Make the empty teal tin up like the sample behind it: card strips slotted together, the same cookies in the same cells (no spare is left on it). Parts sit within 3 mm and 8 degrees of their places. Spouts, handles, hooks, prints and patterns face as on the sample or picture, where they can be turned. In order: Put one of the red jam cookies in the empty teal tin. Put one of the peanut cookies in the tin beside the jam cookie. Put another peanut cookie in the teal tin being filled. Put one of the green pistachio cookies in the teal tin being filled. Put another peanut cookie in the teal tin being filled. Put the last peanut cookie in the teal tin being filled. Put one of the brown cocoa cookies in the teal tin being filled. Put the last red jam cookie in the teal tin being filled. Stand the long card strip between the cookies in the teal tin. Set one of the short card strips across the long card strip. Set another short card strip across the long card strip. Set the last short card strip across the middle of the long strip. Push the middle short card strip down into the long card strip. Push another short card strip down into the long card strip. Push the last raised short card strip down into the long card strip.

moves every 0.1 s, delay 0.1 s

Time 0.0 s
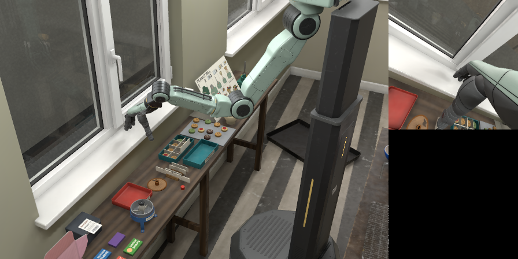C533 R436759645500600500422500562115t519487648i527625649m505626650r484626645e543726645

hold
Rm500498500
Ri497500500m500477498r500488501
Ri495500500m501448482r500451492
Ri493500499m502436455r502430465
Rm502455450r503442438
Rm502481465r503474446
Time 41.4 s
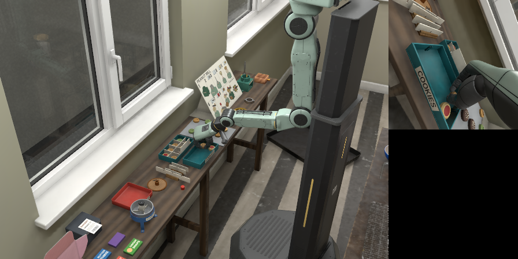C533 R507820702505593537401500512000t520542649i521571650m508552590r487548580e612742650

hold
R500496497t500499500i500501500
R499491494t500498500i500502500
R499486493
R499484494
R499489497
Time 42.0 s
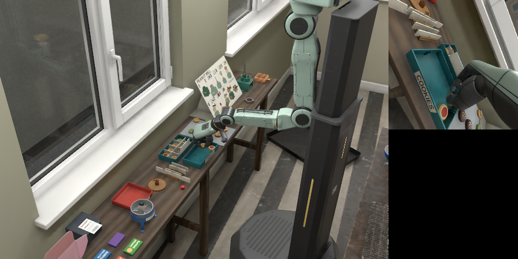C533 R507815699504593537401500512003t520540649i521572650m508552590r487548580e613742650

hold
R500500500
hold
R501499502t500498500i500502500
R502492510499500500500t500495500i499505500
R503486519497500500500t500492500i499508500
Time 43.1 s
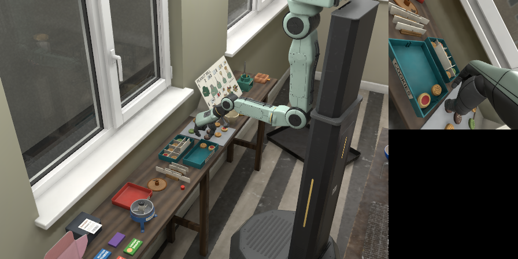C533 R510810715503596528401500512023t519527649i520585650m508552590r487548580e607743649

R513499544491500501500
R516499547490500500500
R520500547490499500500
R524500547491499500500
R524501542492500500500
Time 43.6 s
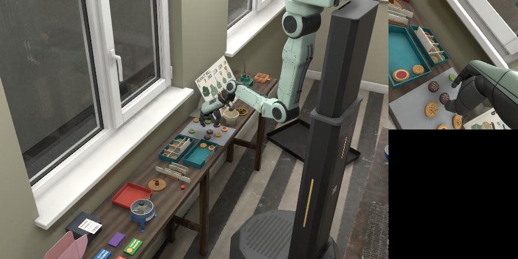C533 R518810739501599510401499511024t519526649i520586650m508552590r487548580e594743663

R520502535494500500500
R514505524496500500500
R508508512
R503507504
R501504501500501499500
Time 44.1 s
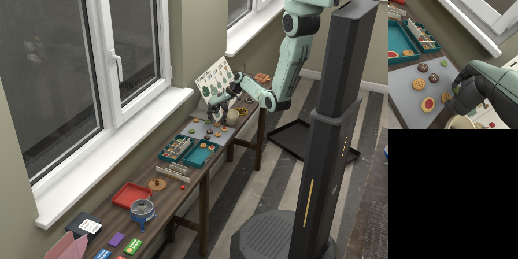C533 R528812754499600500401499510024t519526649i520586650m508552590r487548580e590741678

R500502501
hold
hold
R500501500
R500507500
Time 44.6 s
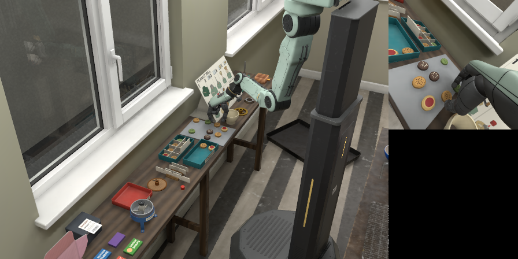C533 R528813755500600500401500511024t519526649i520586650m508552590r487548580e590740678

R500513501500499500500
R500515500
R500512500
R500506500
hold
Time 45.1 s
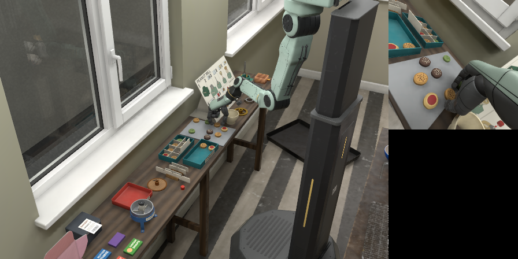C533 R528819755500600499401500510024t519526649i520586650m508552590r487548580e589740680

Ri499501500
hold
R500501500t500502500i500497500
Rt500505500i500494500
Ri501494500
Rt500504500i501493500
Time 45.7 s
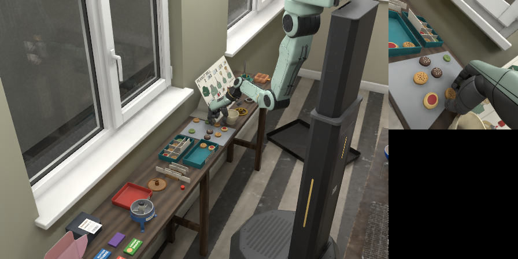C533 R528819755500600500401500510019t519529649i520583650m508552590r487548580e589740680

Rt500501500i500496500
Rt500503500i500495499m500500499r500500499
R500499499t501506499i501493498m500500496r500500496
R500492500
R500484499500501500500t501509498i501493498m500500496r500500496
R498480495500504500500m500500496r500500497
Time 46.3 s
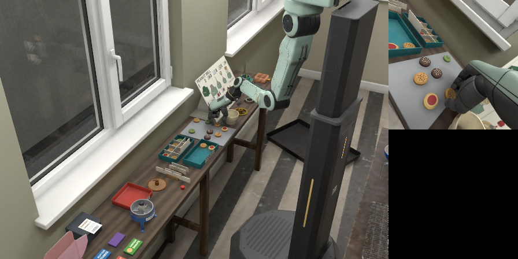C533 R528818755500600500401500510017t520530649i521579650m508552586r487548577e589740680

R496480489500508500500m500500496r500500497
R492485480500514500500t500507499i501493499m500500496r500501497
R489494472500520500500
R488498471500522500500m500500497r500501497
R489499473500521500500
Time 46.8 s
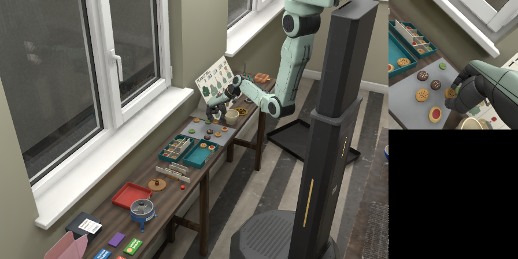C533 R525810747500600500405500531016t520531649i521580650m508552581r487549572e593743666

R490500476500520500500m500501498r500501498
R492501479500519500500
R493501481500518500500
R492500481500518501500
R492500481500518501500
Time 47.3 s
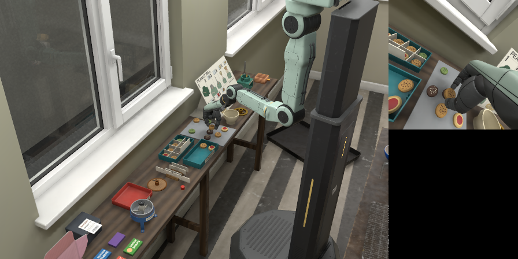C533 R519810734501600500423501564017t520531649i521579650m508553578r487550569e601743653

R493500482500517500500
R493500483500517500500
R493500482500518500500
R493500481499520500500
R492500481499520500500
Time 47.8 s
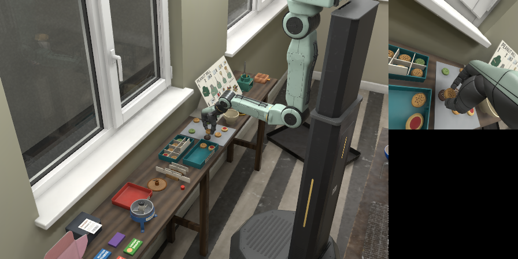C533 R515810724500600500449500586017t520531649i521579650m508553578r487550569e605743652

R492500481500521500500
R491500479500523500500
R490500478500524500500
R489500475499526500500
R488500471499528500500
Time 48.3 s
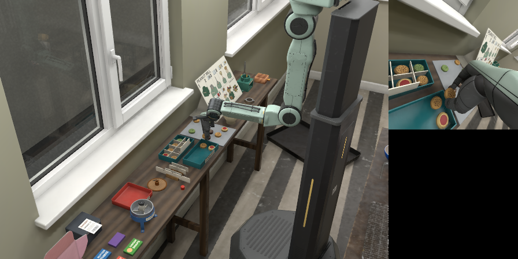C533 R510810713500600501489499599017t520531649i521579650m508553578r487550569e600743656

R487500469499530500500t501508498r500501500
R487501468499531499500
R486501466498530499500
R485500465498529499500
R486500467498526499500
